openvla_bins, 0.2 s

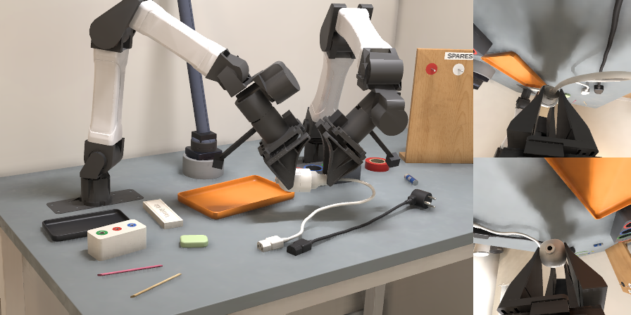R 101 47 1477, 60 74 30, -8 -32 95, 43. L 192 42 1486, -69 70 18, 17 40 -90, 28. Camera 1347, 4 -95 -30

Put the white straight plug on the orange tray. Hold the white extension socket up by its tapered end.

126 129 128 126 122 128 132 129 129 128 125 132 127 77
